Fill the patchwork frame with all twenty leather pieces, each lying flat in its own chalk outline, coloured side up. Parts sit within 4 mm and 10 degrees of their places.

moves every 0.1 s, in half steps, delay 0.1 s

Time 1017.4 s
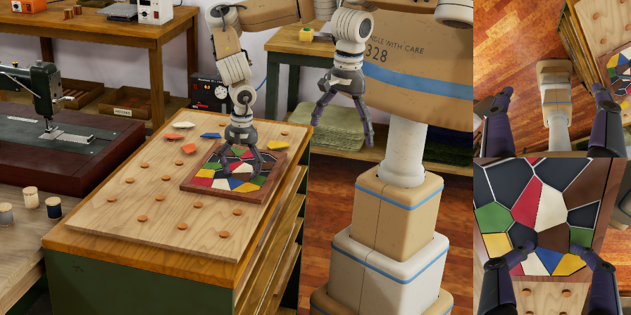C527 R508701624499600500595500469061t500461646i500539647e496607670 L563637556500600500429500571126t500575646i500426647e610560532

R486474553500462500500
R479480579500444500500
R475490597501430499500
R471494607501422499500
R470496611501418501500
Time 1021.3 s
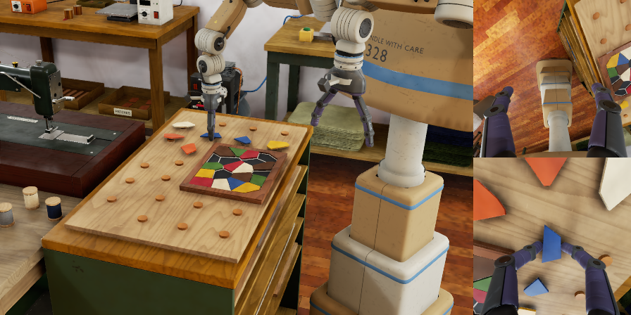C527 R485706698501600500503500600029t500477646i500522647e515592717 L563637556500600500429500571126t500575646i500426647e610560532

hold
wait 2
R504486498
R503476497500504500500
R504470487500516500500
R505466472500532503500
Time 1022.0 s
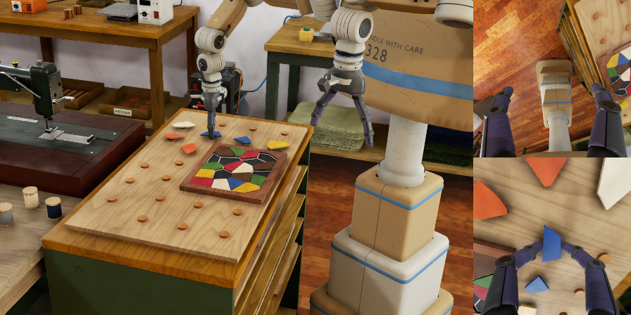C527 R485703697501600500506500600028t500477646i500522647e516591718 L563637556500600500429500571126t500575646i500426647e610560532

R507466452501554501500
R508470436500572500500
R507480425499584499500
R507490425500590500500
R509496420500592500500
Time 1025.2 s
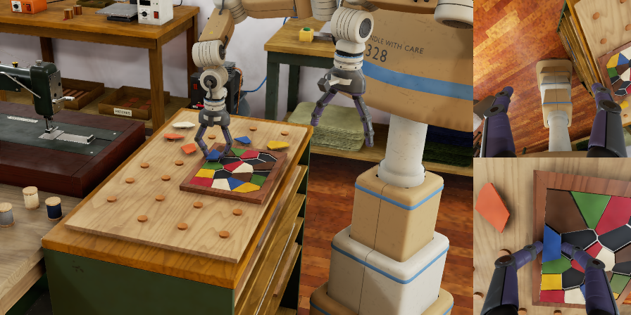C527 R489702654500600500597500476028t500477646i500522647e501600696 L563637556500600500429500571126t500575646i500426647e610560532

Ri500499500
Ri500499500
Rt500498500i500502500
Rt500495500i500505500
Rt500489500i500511500
Rt500488500i500513500
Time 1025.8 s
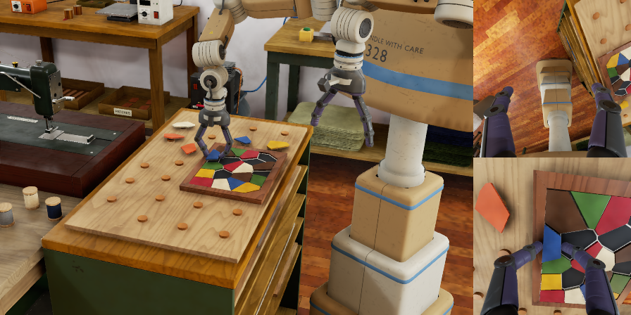C527 R489701654500600500597500476032t500475646i500523647e501600696 L563637556500600500429500571126t500575646i500426647e610560532

hold
hold
hold
hold
R503494500
R503492500
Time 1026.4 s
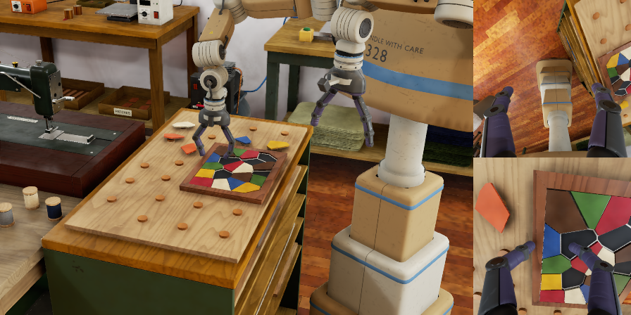C527 R489701654500600500597500476056t500463646i500536647e501600696 L563637556500600500429500571126t500575646i500426647e610560532

R496484507500506500500
R484474520500518500500
R464476538500534500500
R444488557500550500500
R434500567500558500500
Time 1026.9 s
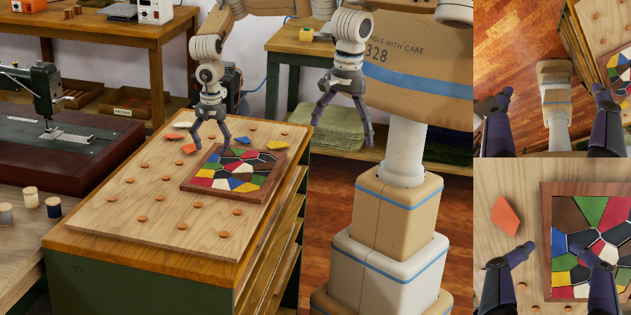C527 R485698658500600500593500463056t500463646i500536647e503598699 L563637556500600500429500571126t500575646i500426647e610560532

R436506563500558500500
R451506550499546501500
R469508534500530503500
R486504517501516501500
R499500507
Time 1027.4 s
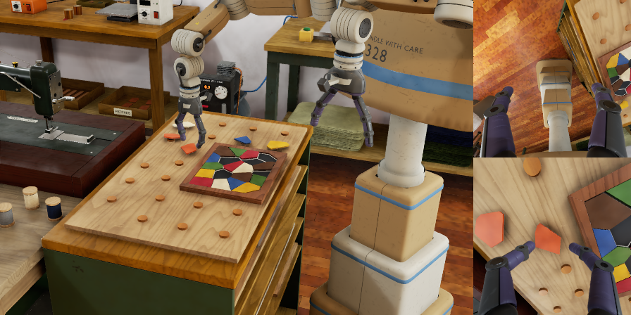C527 R469700672500600499568499426056t500463646i500536647e504599701 L563637556500600500429500571126t500575646i500426647e610560532

hold
hold
hold
hold
R501510499
R501524499
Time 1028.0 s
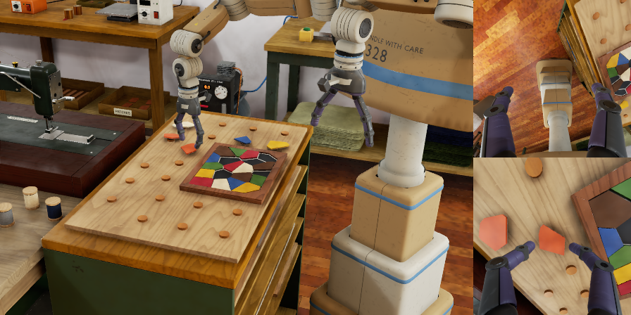C527 R469700673500600500566500425056t500463646i500536647e504599701 L563637556500600500429500571126t500575646i500426647e610560532

R503526500
R504518501
R503506500
hold
R503498500
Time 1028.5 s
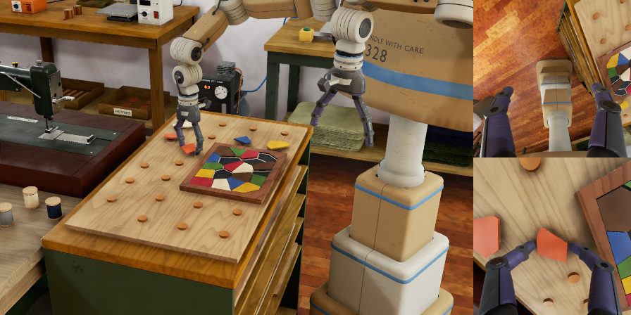C527 R469706673500600500566499425056t500463646i500536647e503601699 L563637556500600500429500571126t500575646i500426647e610560532

hold
Rt500505500i500495500
hold
Rt500505500
Rt500506500i500495500
Ri500495500
Ri500495500
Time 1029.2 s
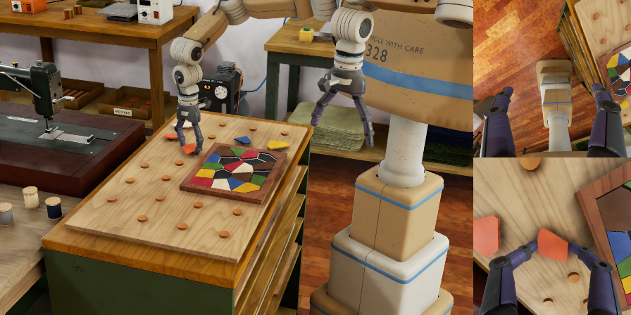C527 R469706673500600500567499425049t500469646i500534647e503601699 L563637556500600500429500571126t500575646i500426647e610560532

Rt500502499i500498499
hold
hold
hold
hold
R504486498
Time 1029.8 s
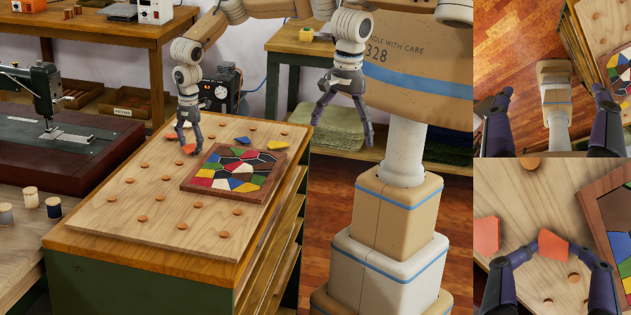C527 R469706673500600500567500425048t500470646i500534646e503601699 L563637556500600500429500571126t500575646i500426647e610560532

R507476498500496500500
R517468494500484500500
R533466485500470500500
R557466474500450500500
R575468466500432500500
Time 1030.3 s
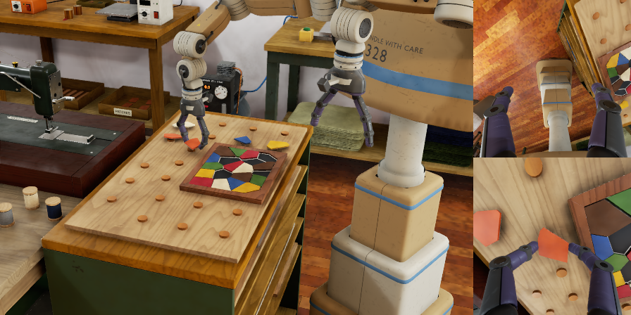C527 R474700670500600500577500437048t500470646i500534646e504599702 L563637556500600500429500571126t500575646i500426647e610560532

R585478462500422500500
R588492462500418500500
R589498460500416500500e493498490
R591498459500416500500e488502481
R589496457500416500500
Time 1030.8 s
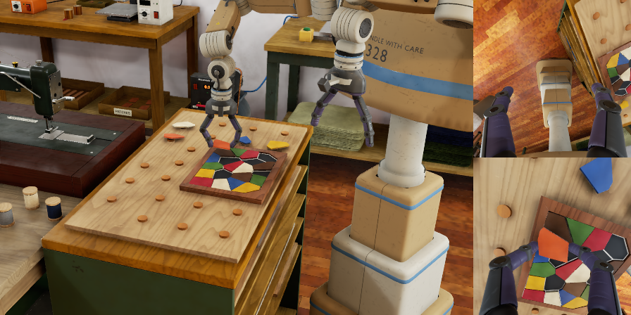C527 R498697659499600500599501514048t500470646i500534646e505597703 L563637556500600500429500571126t500575646i500426647e610560532

R589498460501420499500
R580502465501428499500
R568506471501436499500
R549508480499456499500
R529506489499476499500
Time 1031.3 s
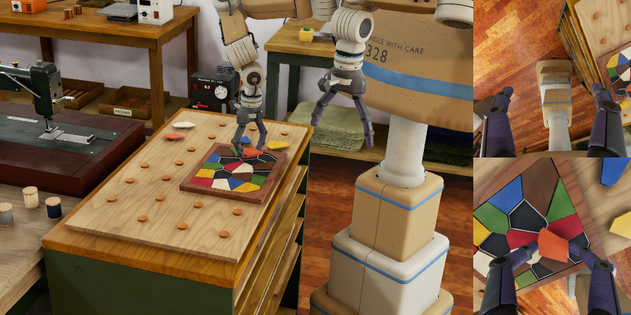C527 R516698651499600500574500567048t500470646i500534646e501601695 L563637556500600500429500571126t500575646i500426647e610560532

R517504494500488500500
hold
hold
hold
hold
R500502500500502500500
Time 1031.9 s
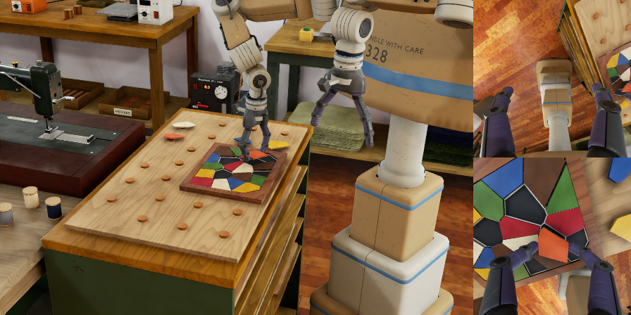C527 R519699650499600500569501573048t500470646i500534646e500603692 L563637556500600500429500571126t500575646i500426647e610560532

R500508500
R501510499500502500500
R503508500
R503504500
hold
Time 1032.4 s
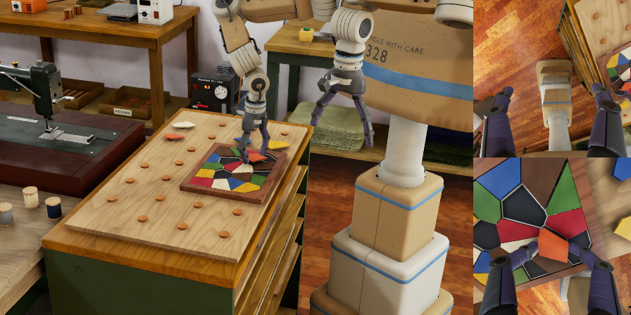C527 R518702650499600500570500572047t500470646i500534646e500604692 L563637556500600500429500571126t500575646i500426647e610560532

hold
Ri500498500
R503496500t500501500i500499500
Rt500499500i500501500
Rt500497500i500503500
hold
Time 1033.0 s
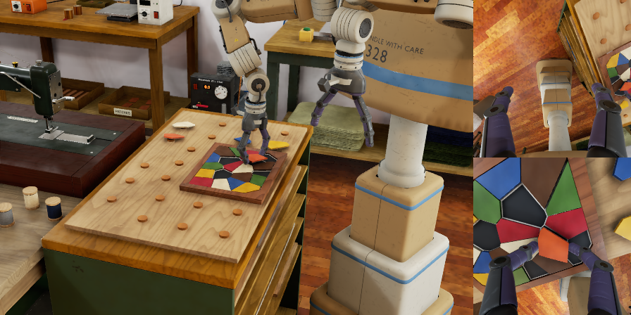C527 R518702650499600500570500572048t500470646i500534646e500604692 L563637556500600500429500571126t500575646i500426647e610560532

Rt500497500
Rt500497500i500499500
R503494500
R506488503500498500500
R513480515500488500500
